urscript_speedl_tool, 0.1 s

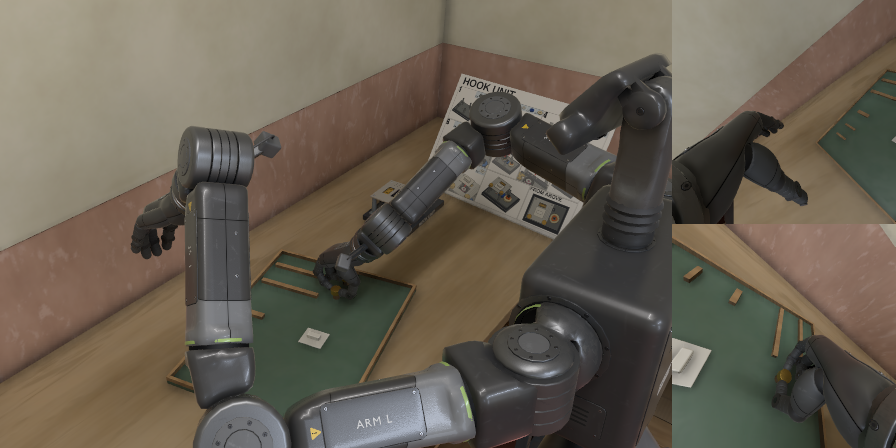R -9 827 1000, -1 100 1, -78 -1 63, 8, tips 18 30 106, 18 63 107, 6 45 63, -10 42 56, -22 42 52. L -209 520 705, 0 100 0, 78 0 -63, 96, tips 15 12 123, 21 -106 124, 4 -106 125, -13 -107 122, -28 -104 102. Base. Camera 845, -1 55 84, 100 1 0

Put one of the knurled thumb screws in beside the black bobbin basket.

speedl(in_tool([-0.041, 0.004, -0.106, 0.01, -0.01, -0.09]), a=5) # right
rq_move(255) # right
set_thumb([0.000, 0.000, 0.000]) # right
set_index([0.000, 0.000, 0.000]) # right
set_middle([0.000, 0.000, 0.000]) # right
set_ring([0.000, 0.000, 0.000]) # right
set_little([0.000, 0.000, 0.000]) # right
speedl(in_tool([0.001, -0.004, 0.001, 0.00, 0.00, 0.00]), a=5) # left
rq_move(0) # left
set_thumb([0.000, 0.000, 0.000]) # left
set_index([0.000, 0.000, 0.000]) # left
set_middle([0.000, 0.000, 0.000]) # left
set_ring([0.000, 0.000, 0.000]) # left
set_little([0.000, 0.000, 0.000]) # left
set_base([0.000, 0.000, 0.00])
